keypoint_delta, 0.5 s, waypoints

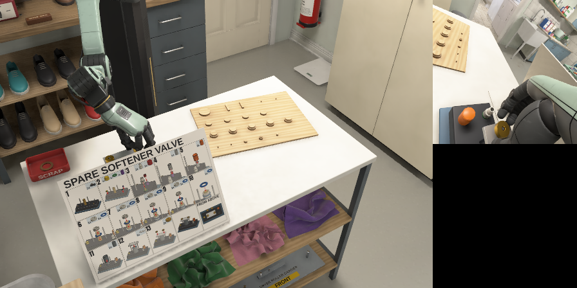R -257 888 999, -1 100 -1, 96 1 -28, 34, tips 19 30 148, 31 83 150, 8 83 150, -14 48 80. Base. Camera 1042, -1 66 75, 100 1 0

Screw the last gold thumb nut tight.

R499500497514500486490500518t500504501i499494500m501494500r500500500 B500500500
